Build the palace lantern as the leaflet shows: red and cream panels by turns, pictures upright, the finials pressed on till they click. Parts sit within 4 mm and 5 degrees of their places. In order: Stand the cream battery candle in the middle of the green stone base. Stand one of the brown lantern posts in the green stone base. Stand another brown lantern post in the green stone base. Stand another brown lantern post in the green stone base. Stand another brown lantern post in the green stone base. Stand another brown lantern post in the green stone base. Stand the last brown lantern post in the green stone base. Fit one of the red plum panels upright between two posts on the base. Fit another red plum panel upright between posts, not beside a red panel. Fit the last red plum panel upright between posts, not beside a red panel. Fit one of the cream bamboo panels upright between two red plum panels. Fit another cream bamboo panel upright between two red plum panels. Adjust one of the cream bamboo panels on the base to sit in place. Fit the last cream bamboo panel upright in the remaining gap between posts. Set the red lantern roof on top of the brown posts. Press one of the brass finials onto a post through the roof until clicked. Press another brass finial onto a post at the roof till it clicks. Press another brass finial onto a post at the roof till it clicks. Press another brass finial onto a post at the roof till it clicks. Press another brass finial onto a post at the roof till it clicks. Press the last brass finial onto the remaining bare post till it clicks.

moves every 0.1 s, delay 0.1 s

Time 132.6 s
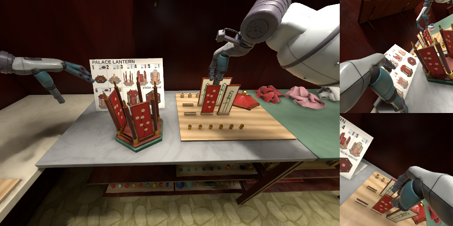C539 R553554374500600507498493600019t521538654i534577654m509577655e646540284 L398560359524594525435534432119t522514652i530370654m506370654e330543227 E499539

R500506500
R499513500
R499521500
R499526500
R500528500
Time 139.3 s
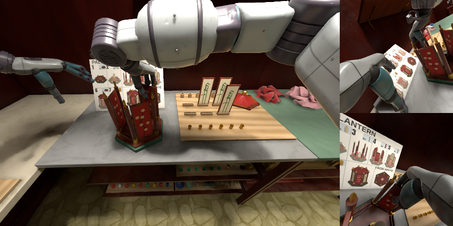C539 R474567364504600506549492587004t521546653i534570654m509571654e572505320 L398560359524594525435534432119t522514652i530370654m506370654e330543227 E499539

R500500500t500499500i500501500m500501500
R500499500i500501500m500501500
R500490500t500495500i500505500m500505500
R500479500t500495500i500505500m500505500
R500470500t500495500i500505500
R500465500m500502500e500483494
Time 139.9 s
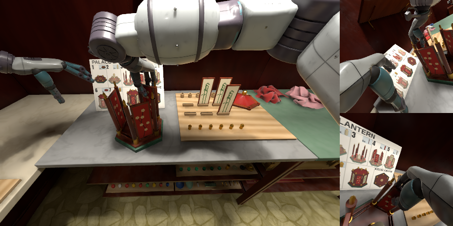C539 R474563364504600506549492587014t521541653i534575654m509576654e572503320 L398560359524594525435534432119t522514652i530370654m506370654e330543227 E499539

R502462500e502479492
R505460502500499500500e506480491
R517460507500496500500e519483489
R529461512500493500500e532487487
R540467517500491500500e542493486
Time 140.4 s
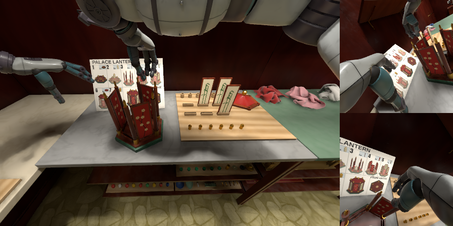C539 R477543365504600507547492588018t521539653i534578654m509577654e576494316 L398560359524594525435534432119t522514652i530370654m506370654e330543227 E499539

R546476519500490500500e546500486
R549484520500491501500e550506485
R550490521500491501500e549509484
R551495522500491500500e547511483
R552498521500492500500e544514483
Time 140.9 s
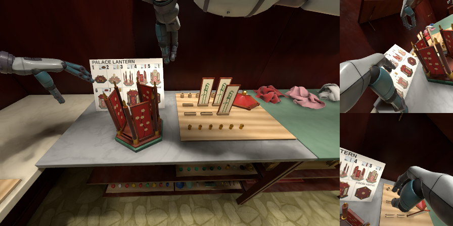C539 R501531375502600507531493595018t521539653i534578654m509577654e600494308 L398560359524594525435534432119t522514652i530370654m506370654e330543227 E499539

R552503521501492500500e543517482
R551507521501491500500e541520482
R550511521500490500500e539520481
R550514521500490501500
R548520520500491501500
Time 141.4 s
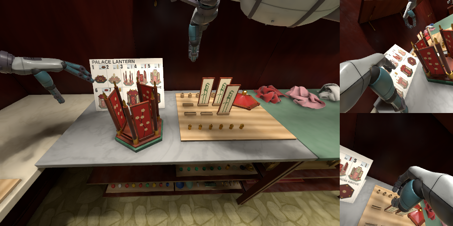C539 R529533387502600507514493599018t521539653i534578654m509577654e622503298 L398560359524594525435534432119t522514652i530370654m506370654e330543227 E499539

R545526519500491500500
R538532516500492500500e524521485
R529536512500494501500
R516532506
R506525502501499500500
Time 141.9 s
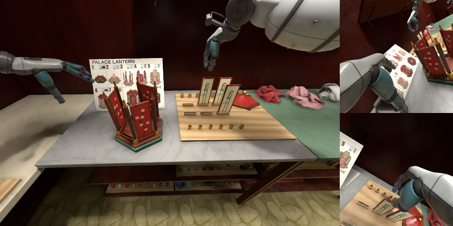C539 R551548396500600506499494600018t521539653i534578654m509577654e636515290 L398560359524594525435534432119t522514652i530370654m506370654e329543227 E499539

R500513501
hold
hold
hold
R500506500
